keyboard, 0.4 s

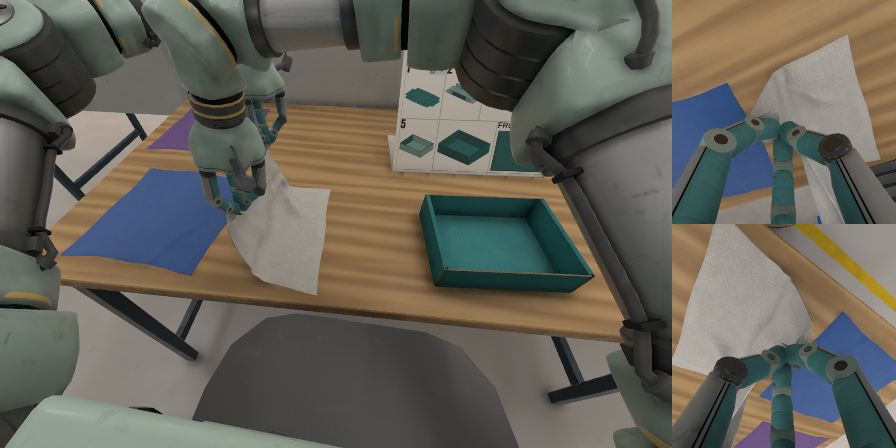R -157 305 312, -13 99 2, -99 -13 5, 0, tips 0 -4 147, 7 5 147, -8 2 147. L -143 306 516, 0 100 0, 100 0 -1, 0, tips 0 4 148, 10 -7 147, -6 -5 147. Base. Head 9 49. Camera 1273, 0 75 66, 100 0 0

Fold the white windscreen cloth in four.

R> z2 L> w1
